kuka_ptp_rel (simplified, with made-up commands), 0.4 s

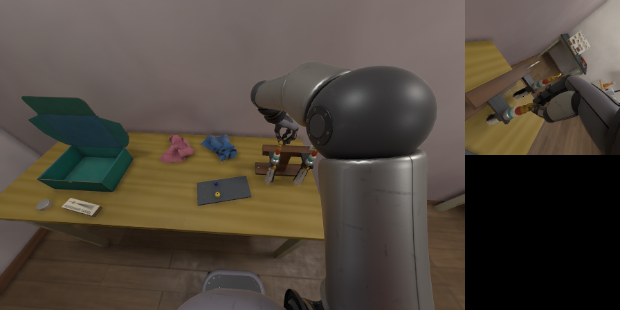R joints 144 -9 8 82 -37 -69 111, 546 -155 309, 0 1 -100, 12 -99 -1, 3, tips 11 31 104, 18 43 105, 4 51 105, -10 43 103. Torso joints 845. Base. Camera 130 3 694, 65 3 -76, 5 -100 0

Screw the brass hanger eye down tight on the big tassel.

PTP_REL {A1 -0.27, A2 0.02, A3 0.00, A4 -0.38, A5 0.07, A6 -0.24, A7 -0.09}
GRIP(0.0)
SET_thumb({thumb_x -0.4, thumb_y -5.9, thumb_z 2.3})
SET_index({index_x 0.7, index_y 2.6, index_z 0.6})
SET_ring({ring_x -1.0, ring_y -1.1, ring_z 0.0})
